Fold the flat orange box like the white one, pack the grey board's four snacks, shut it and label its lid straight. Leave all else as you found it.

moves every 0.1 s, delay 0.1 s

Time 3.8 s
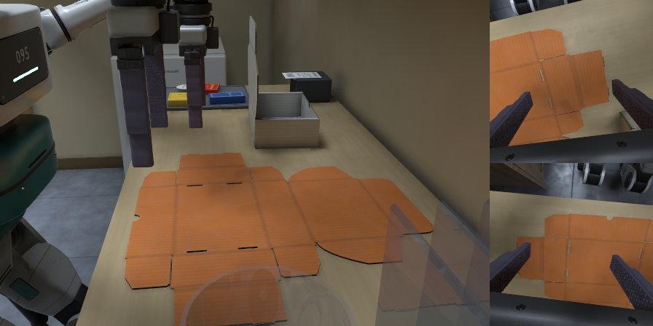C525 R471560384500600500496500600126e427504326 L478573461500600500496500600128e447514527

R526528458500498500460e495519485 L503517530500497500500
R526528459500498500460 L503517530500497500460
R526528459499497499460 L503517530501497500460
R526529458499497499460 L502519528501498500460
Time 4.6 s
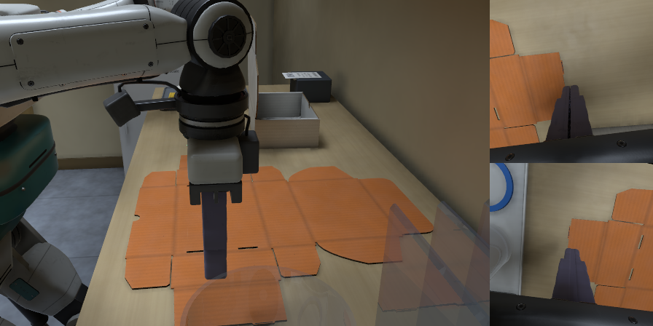C525 R494586348499600501489499599000e426521316 L480591484500600500489500599000e439525546

R508548489 L500532503
R503537496 L500525501
R500521499 L500517500
R500508501
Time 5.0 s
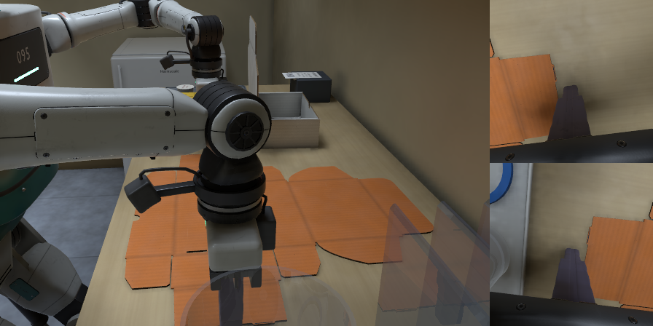C525 R497603344500600500489500599000e428527316 L481603485500600500489500599000e439529548

L499506500
hold
hold
R498503511 L501503491
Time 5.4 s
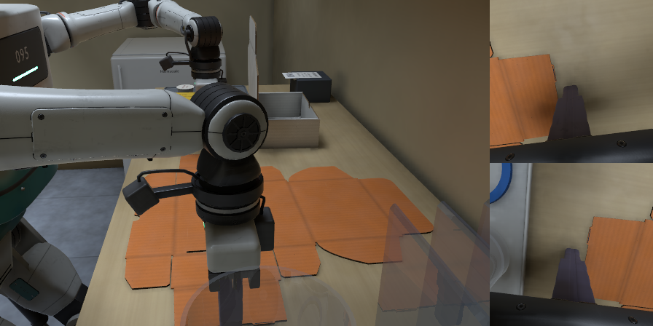C525 R497603344500600500489500599000e428527315 L481603485500600500489500599000e439530548

R496501519 L501501484
R497500518 L500500484
R498500510501499500500 L495500494499499500500
R496500514502496500500 L481499499499497499500
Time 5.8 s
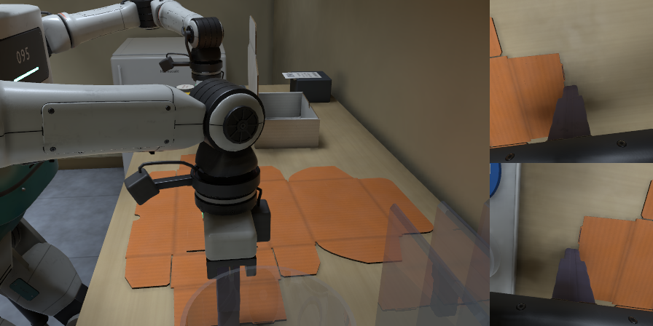C525 R496603347500600498489502599000e429527316 L481603482500600501488499599000e441530545

R493499520502494500500 L466499503498495500500
R491499524502493501500 L460499506498493500500
R492497525503493501500 L463497505498493500500
R494488520503495500500 L477488498
